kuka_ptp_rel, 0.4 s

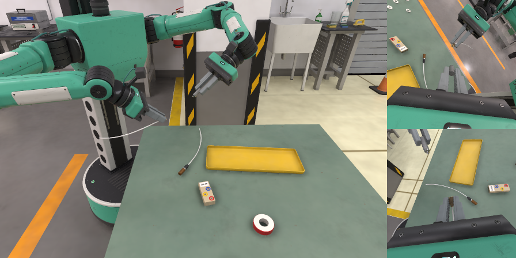R joints 90 63 -88 113 -77 45 -12, 602 -191 987, 35 65 -67, 85 -52 -6, 10. L joints 105 22 -108 73 -19 63 127, 643 -41 1043, -28 -77 -57, -93 7 37, 12. Torso joints 558. Camera 1102 -624 1366, -54 64 -55, 77 64 -1

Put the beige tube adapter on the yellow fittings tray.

R: PTP_REL {A1 -8.25, A2 -0.30, A3 7.41, A4 -0.66, A5 14.61, A6 -8.36, A7 -21.45}
R: GRIP(0.0)
L: PTP_REL {A1 0.39, A2 -4.03, A3 0.34, A4 1.67, A5 -0.11, A6 -4.83, A7 2.96}
L: GRIP(8.9)
